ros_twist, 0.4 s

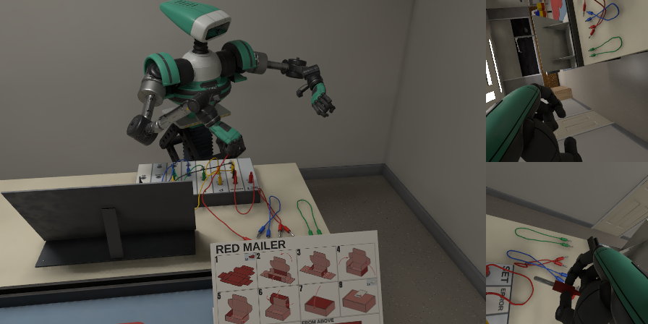R 581 -228 238, -2 5 -100, 86 51 1, 1, tips 18 35 106, 19 57 107, 7 45 62, -10 43 56, -22 42 51. L 589 266 274, 76 28 -58, -35 94 -1, 17, tips 17 -24 106, 17 -70 107, 6 -43 74, -10 -40 66, -22 -39 60. Base. Camera 1641 -987 924, -70 53 -48, 61 80 0

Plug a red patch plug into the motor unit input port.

right_twist: {linear: {x: -0.010, y: 0.018, z: 0.185}, angular: {x: -0.38, y: -0.31, z: 0.42}}
right_gripper: {position: 0.000}
right_thumb: {thumb_x: -0.002, thumb_y: -0.024, thumb_z: 0.017}
right_index: {index_x: -0.004, index_y: 0.022, index_z: 0.017}
right_middle: {middle_x: 0.000, middle_y: 0.000, middle_z: 0.000}
right_ring: {ring_x: 0.001, ring_y: 0.003, ring_z: -0.003}
right_little: {little_x: 0.000, little_y: 0.000, little_z: 0.000}
left_twist: {linear: {x: -0.001, y: -0.008, z: 0.001}, angular: {x: 0.00, y: 0.00, z: -0.02}}
left_gripper: {position: 0.017}
left_thumb: {thumb_x: 0.000, thumb_y: 0.000, thumb_z: 0.000}
left_index: {index_x: 0.000, index_y: 0.000, index_z: 0.000}
left_middle: {middle_x: 0.000, middle_y: 0.000, middle_z: 0.000}
left_ring: {ring_x: 0.000, ring_y: 0.000, ring_z: 0.000}
left_little: {little_x: 0.000, little_y: 0.000, little_z: 0.000}
cmd_vel: {linear: {x: 0.000, y: 0.000}, angular: {z: 0.000}}
